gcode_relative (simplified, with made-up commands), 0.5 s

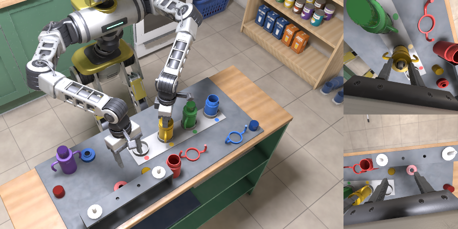R 609 -238 202, 24 4 -97, 14 -99 0, 70. L 505 -15 131, 0 0 -100, 72 -70 0, 42. Base. Camera 1141 -494 1185, -48 38 -79, 58 81 4

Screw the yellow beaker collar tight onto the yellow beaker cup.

T2 G91 G1 X0.1 Y0.3 Z-2.6 A0.2 B0.0 C-21.2 S42.1
